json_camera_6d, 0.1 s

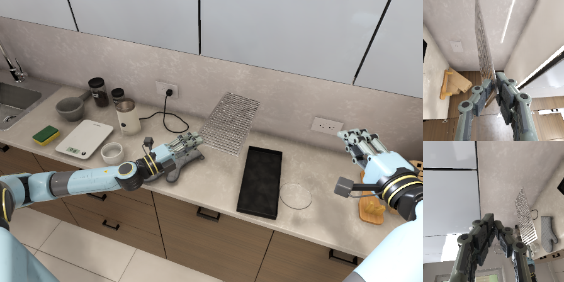R 290 -11 595, -19 -60 78, 6 78 62, 0. L -41 -4 869, 84 -46 28, -10 -64 -76, 5. Camera 933, 2 -70 -71
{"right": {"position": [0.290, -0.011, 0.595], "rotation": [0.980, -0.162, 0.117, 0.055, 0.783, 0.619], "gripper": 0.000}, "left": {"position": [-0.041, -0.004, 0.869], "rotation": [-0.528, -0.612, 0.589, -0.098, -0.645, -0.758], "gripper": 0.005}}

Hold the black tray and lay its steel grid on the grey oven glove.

{"right": {"position": [0.291, -0.011, 0.595], "rotation": [0.980, -0.161, 0.116, 0.055, 0.783, 0.619], "gripper": 0.000}, "left": {"position": [-0.075, 0.008, 0.896], "rotation": [-0.520, -0.618, 0.590, -0.107, -0.638, -0.762], "gripper": 0.000}}
